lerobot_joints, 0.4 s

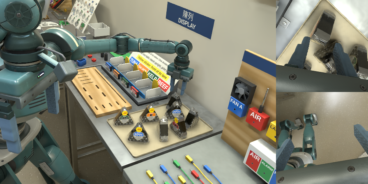R joints 165 58 -125 99 -49 116 -142, 324 -331 413, 0 0 -100, 0 -100 0, 110. L joints 75 60 -65 74 79 -99 83, 512 450 108, 0 0 -100, 95 -32 0, 43. Torso joints 385. Base. Camera 591 -670 725, -20 84 -50, 96 27 7
{"right_j1.pos": 165.1, "right_j2.pos": 58.0, "right_j3.pos": -125.4, "right_j4.pos": 99.0, "right_j5.pos": -49.3, "right_j6.pos": 115.6, "right_j7.pos": -141.6, "right_grip.pos": 100, "left_j1.pos": 74.6, "left_j2.pos": 59.9, "left_j3.pos": -64.9, "left_j4.pos": 73.6, "left_j5.pos": 79.1, "left_j6.pos": -99.0, "left_j7.pos": 82.7, "left_grip.pos": 39, "t1.pos": 384.9, "forward.pos": 0.0, "left.pos": 0.0, "turn_left.pos": 0.0}

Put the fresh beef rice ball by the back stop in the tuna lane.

{"right_j1.pos": 165.1, "right_j2.pos": 58.0, "right_j3.pos": -125.4, "right_j4.pos": 99.1, "right_j5.pos": -49.3, "right_j6.pos": 115.6, "right_j7.pos": -141.6, "right_grip.pos": 100, "left_j1.pos": 71.5, "left_j2.pos": 60.1, "left_j3.pos": -65.1, "left_j4.pos": 73.9, "left_j5.pos": 78.6, "left_j6.pos": -95.7, "left_j7.pos": 84.2, "left_grip.pos": 39, "t1.pos": 385.0, "forward.pos": 0.1, "left.pos": 0.0, "turn_left.pos": 0.0}
